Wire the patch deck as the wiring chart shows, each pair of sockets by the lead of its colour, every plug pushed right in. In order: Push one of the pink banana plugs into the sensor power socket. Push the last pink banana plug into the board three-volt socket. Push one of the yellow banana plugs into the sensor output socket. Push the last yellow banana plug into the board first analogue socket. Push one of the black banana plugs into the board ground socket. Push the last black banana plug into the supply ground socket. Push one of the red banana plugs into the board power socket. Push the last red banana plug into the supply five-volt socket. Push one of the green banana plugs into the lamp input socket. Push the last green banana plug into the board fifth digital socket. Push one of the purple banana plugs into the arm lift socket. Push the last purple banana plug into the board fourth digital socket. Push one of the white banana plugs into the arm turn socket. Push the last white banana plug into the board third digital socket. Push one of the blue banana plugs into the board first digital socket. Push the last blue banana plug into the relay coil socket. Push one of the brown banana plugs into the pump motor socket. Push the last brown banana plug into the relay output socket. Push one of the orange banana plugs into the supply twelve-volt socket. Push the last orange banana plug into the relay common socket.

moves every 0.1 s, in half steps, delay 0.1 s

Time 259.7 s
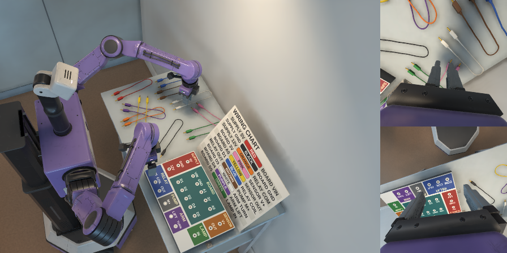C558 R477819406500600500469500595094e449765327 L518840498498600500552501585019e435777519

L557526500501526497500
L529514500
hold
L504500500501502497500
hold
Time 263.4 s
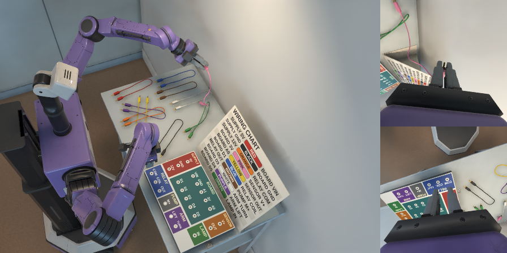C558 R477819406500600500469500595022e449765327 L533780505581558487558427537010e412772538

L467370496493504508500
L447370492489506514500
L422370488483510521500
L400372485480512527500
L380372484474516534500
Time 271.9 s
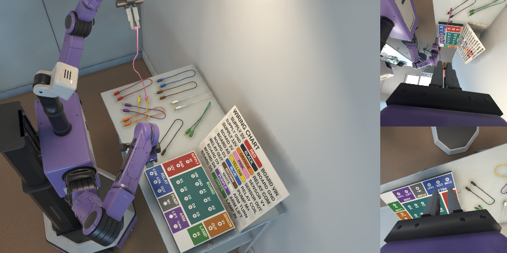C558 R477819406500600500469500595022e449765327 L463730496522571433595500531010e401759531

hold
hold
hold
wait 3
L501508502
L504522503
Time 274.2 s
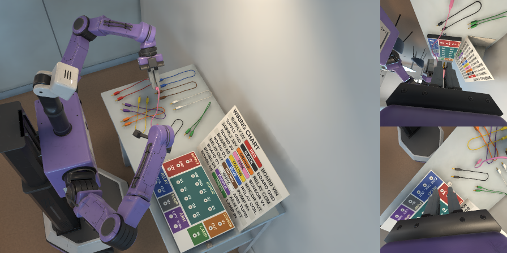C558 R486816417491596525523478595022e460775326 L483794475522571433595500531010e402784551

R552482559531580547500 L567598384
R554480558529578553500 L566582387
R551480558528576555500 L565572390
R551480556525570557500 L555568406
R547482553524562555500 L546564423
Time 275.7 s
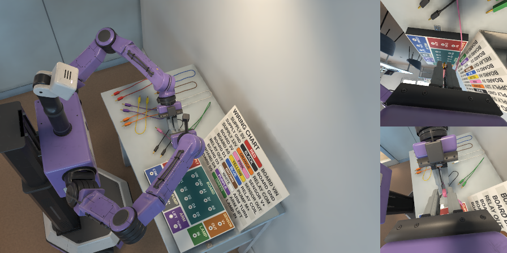C558 R504810437478571567595500531022e467776332 L502823442522571433595500531010e428785536

hold
hold
hold
hold
hold
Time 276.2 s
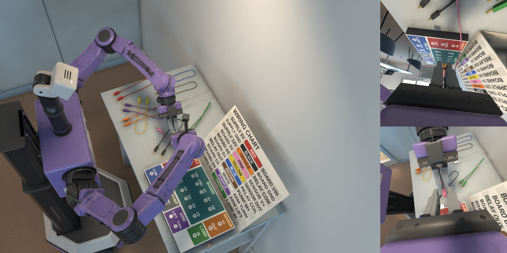C558 R504810437478571567595500531022e467776332 L502823442522571433595500531010e428785536

R498510501
R497520504
R497538508
R494550512
R495548513
R493538514
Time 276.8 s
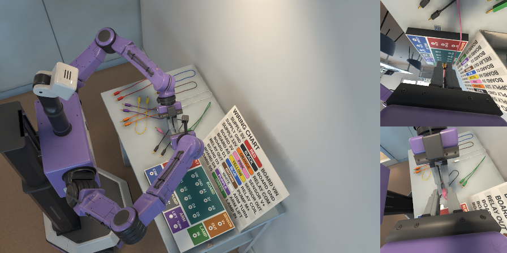C558 R503814438478571567595500531022e467777332 L502823442522571433595500531010e428785536

hold
R498510505500500500478
hold
hold
R498502501
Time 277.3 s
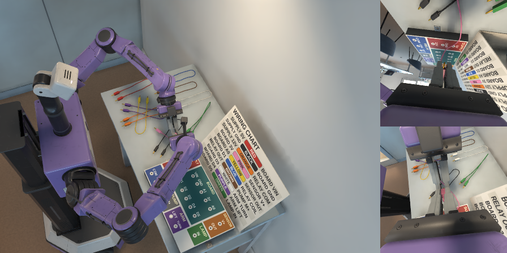C558 R503819439478571567595500531011e468777332 L502823442522571433595500531010e428785536

L499498498500500500515
L500498500500500500508
hold
hold
hold
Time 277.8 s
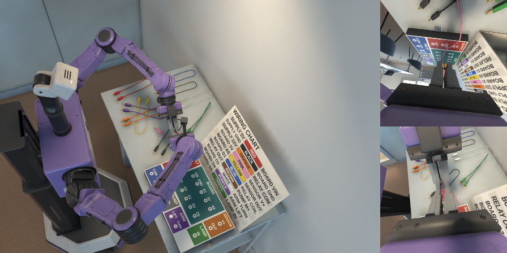C558 R503819439478571567595500531011e468777332 L502823442522571433595500531010e428785535

hold
hold
L497496508
L492492521
L480486542506498504500e475498523
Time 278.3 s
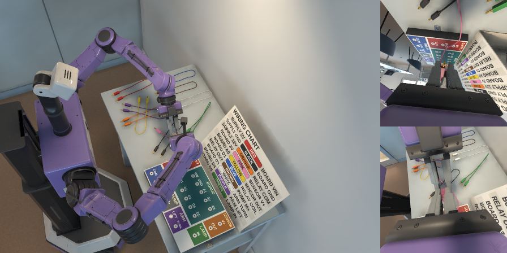C558 R502819439478571567595500531011e468777332 L502823443522571433595500531018e428785536

L469484561515496508500
L454490575535492519500
L443504580553488528500
L433522583570482536500
L427542583580480538500
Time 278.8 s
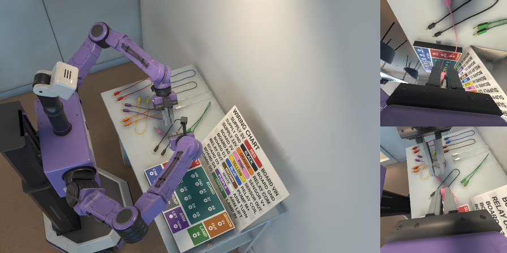C558 R502819440478571567595500531011e468777332 L493822457516587453593504537018e420777537

L430562582581478535500e489430443
L436576575574480529500
L454572557554484521500
L470560539537490513500
L483538521
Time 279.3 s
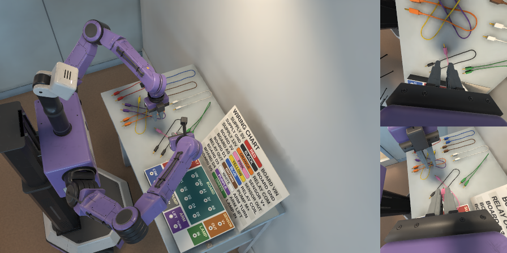C558 R502819439478571567595500531011e468777332 L482833469502600494587501549018e419767529

L491522509511498504500
hold
hold
hold
L500498500500490500504
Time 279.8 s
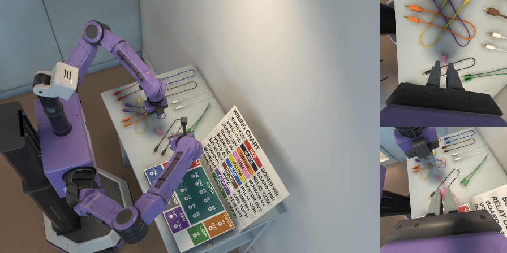C558 R502819440478571567595500531011e468777332 L481837471500600500586500551018e420766526

L498502501500478500500
L496514502500458500500
L495534503500442500500
L497566504500442500500e508500489
L497594504500452500500e522514494
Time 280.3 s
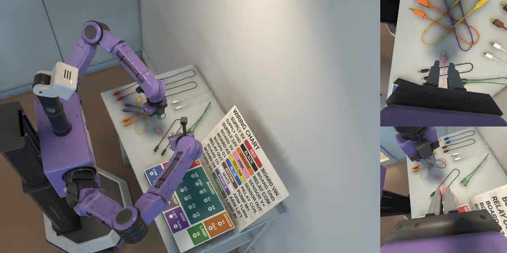C558 R502819440478571567595500531011e468777332 L480840471500600500573500569022e419764525

L499608503
L498606501
L498580501
L497550499499498498500
L499522498
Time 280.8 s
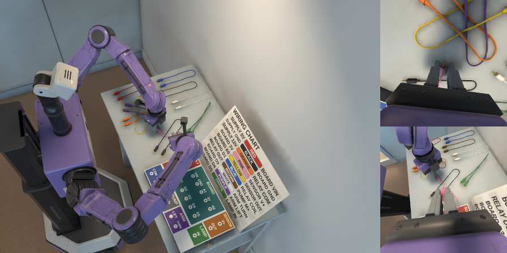C558 R502819440478571567595500531011e468777332 L480859472500600500560500580022e424768523

L500508500500500500478
L500502500500500500500
hold
L500500500
L500496500
R503500496501498497500 L500482500
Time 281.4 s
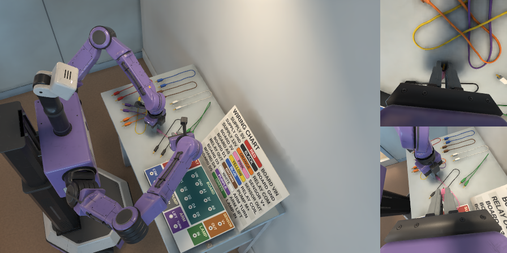C558 R502819440478571567595500531011e468777332 L480861471500600500560500580015e425768523

R506500490502494495500 L502460499
R520500466506482484500 L510418489495504498500e477484508
R535500439510468469500 L522378472487510495500e472482511
R556500403516448450500 L546342443473522490500e480490509
R572500375519434438500 L568324415461534483500e499500503
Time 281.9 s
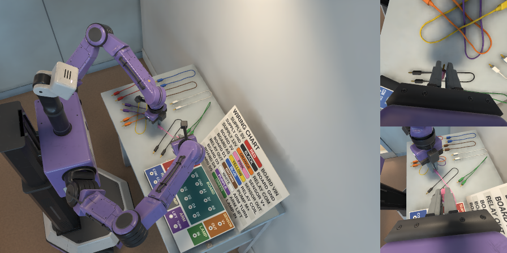C558 R506819434478571567591489541011e468780330 L482848469502600496562502578015e422766524

R582502355517422428500 L587334390450542475500e524518495
R589504345508416423500 L599358376445548468500e546534489
R590508340493412419500 L604402369441548464500e563554488
R591510337478408420500 L608438367440548457500e573570486
R592510335464406424500 L610468368444544456500e577580477
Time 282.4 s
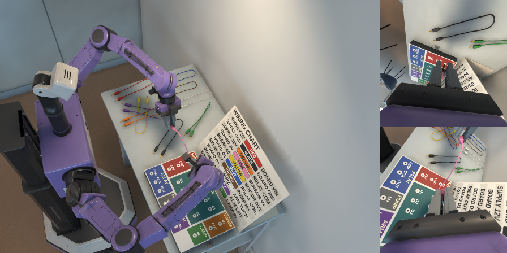C558 R522820405480576561542450576011e467790322 L499819447512592462583511554015e427769523

R593510332452410432500 L611482370450538455500e579582461
R595512331441424446500 L608490372461528463500e579576434
R593518332436442457500 L605494375472518473500
R584536345437466470500 L599498382483508484500
R572556367443482478500 L590500396
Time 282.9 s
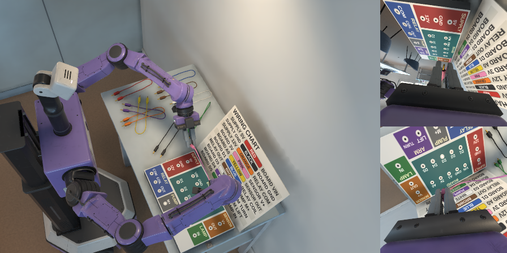C558 R542823370493598519475480595011e470788327 L522816420520572434595502531015e445786507

R552580405458494487500e511526499 L570502418
R532590441472498491500e509536491 L547502445
R516588473 L525502468
R506572490
R501548497
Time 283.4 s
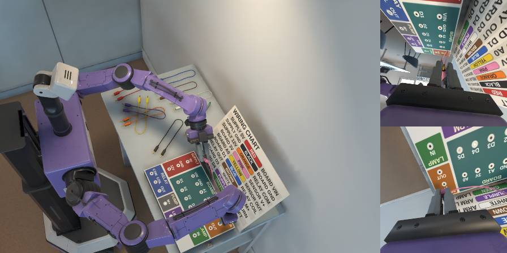C558 R549838357498600500472500596011e472792326 L532816409522571433595500531015e449790491

R500526500
R500512500 L500500500
hold
hold
hold
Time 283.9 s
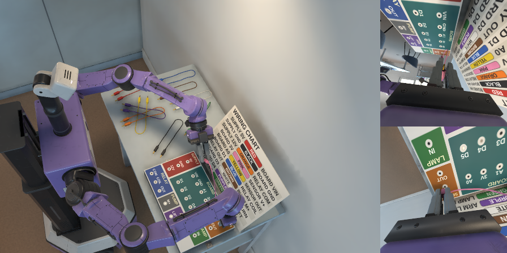C558 R549843357498600499472500596011e472794325 L532816409522571433595500532015e449790490

hold
R499502503
R498506505
R499512507
R499514507
R500514504
R501514502
R500516500
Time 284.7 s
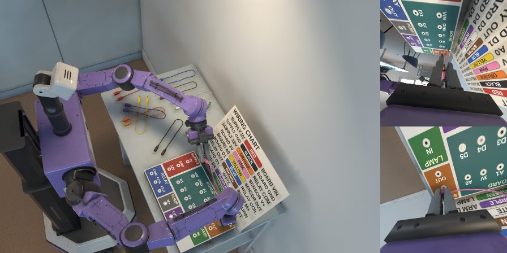C558 R549845358498600499472500596011e472795325 L532816409522571433595500532015e449790490

R501518502
R501518502
R501518502
R501520502
R501524502
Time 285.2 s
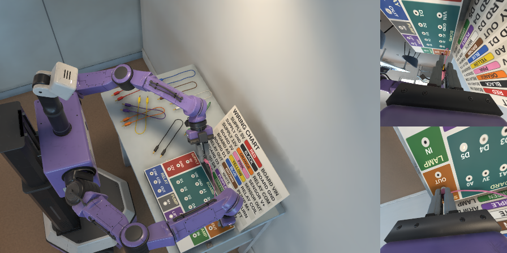C558 R549847358499600499472501596011e472795325 L532816409522571433595500531015e449790490

R501526502
R501524502
R501524502
hold
hold
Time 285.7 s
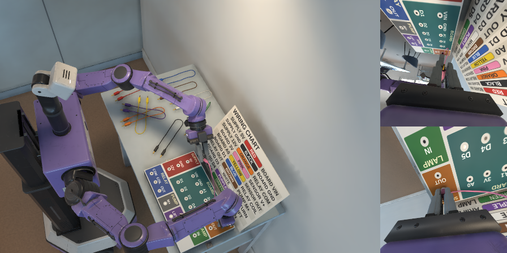C558 R549848358500600499472501596011e472796325 L531815409522571433595500531015e449790490

R500512500501500502500
R500502500500500500500
R500498500
hold
hold
hold
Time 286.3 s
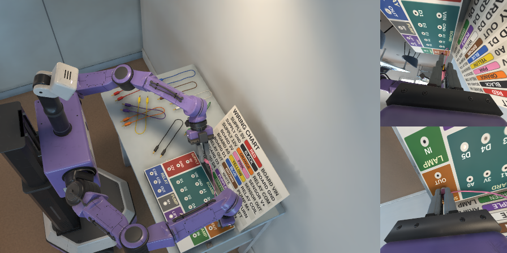C558 R549848358499600499472501596011e472796325 L532816409522571433595500532015e449790490

hold
R500498500500500500514
R500498500500500500512
R500498500
R500486500
R500466500
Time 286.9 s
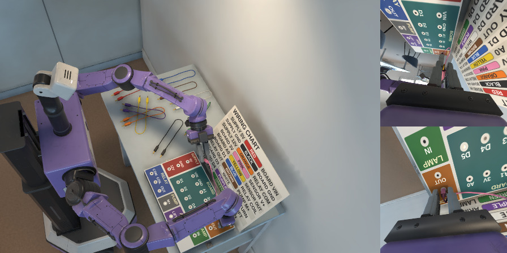C558 R549848358500600499472501596023e472795325 L532816409522571433595500532015e449790490

R500426500
R498392501502502499500e501466515
R499364503504508500500e500456524
R497354504508518503500e503448534
R497348508517536508500e504438547
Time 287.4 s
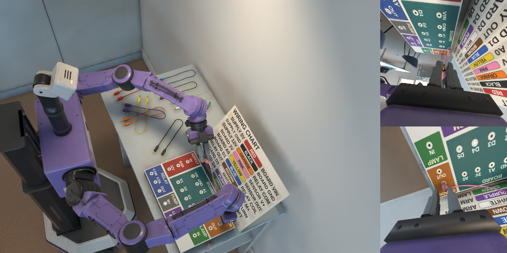C558 R549834357500600500473500596023e472791327 L532816409522571433595500532015e449790490

R493346514524554513500e508432560
R489350532531568519500e509432571
R483360552534578526500e508438578
R475392578534582530500e505452562
R468426597534584535500
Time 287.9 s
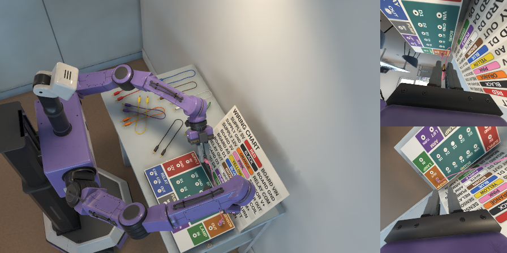C558 R547804361494598517508484598023e473778338 L532816409522571433595500531015e449790490

R463460610533582542500
R461480614533580546500
R462490615531578552500
R462496615528576555500
R463500613527570558500e488500479
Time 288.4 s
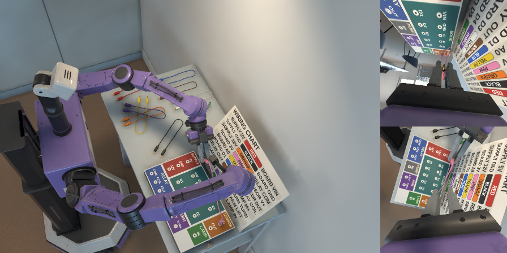C558 R541794382485589544564475572023e471773342 L532816409522571433595500531015e449790490

R464508606526564559500e491506476
R469528585521552550500
R477548564516538539500
R487556539509522524500
R494548520506512513500
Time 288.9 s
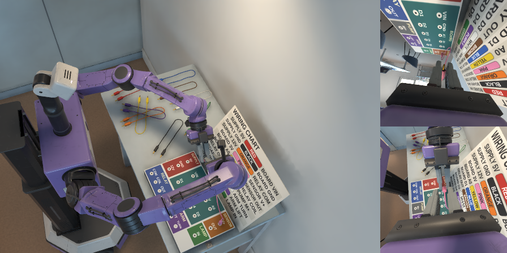C558 R534796401479574564593496536023e469773337 L532816409522571433595500531015e449790490

R497532508
hold
hold
hold
R500500500
